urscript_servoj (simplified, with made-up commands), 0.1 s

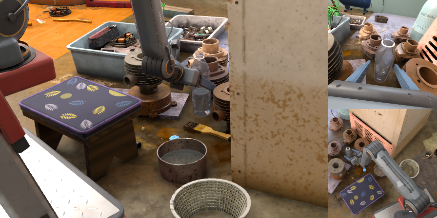R joints -15 72 100 -4 -45 1, 896 202 113, 77 25 -59, 31 -95 0, 88. Torso joints 110. Camera -166 -1045 898, 52 71 -47, 78 -62 -8
servoj([-0.2606, 1.2491, 1.7398, -0.0648, -0.7842, 0.0127])
rq_move(80)
set_torso([0.110])

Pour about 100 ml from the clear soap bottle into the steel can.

servoj([-0.2619, 1.3033, 1.6575, -0.0649, -0.7559, 0.0149])
